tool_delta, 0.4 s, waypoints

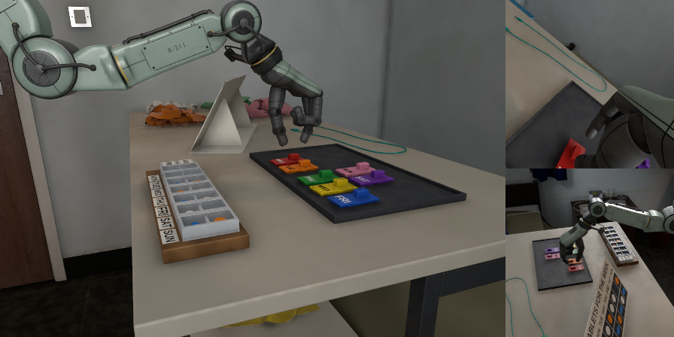R 85 165 781, 0 100 0, 93 0 36, 16, tips 20 31 149, 20 81 150, 8 53 89, -13 48 80. Base. Camera 230, -1 29 96, 100 3 0

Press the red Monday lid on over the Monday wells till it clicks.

R499499532499499501501t500500500i500500500m500500500r500500500 B500500500
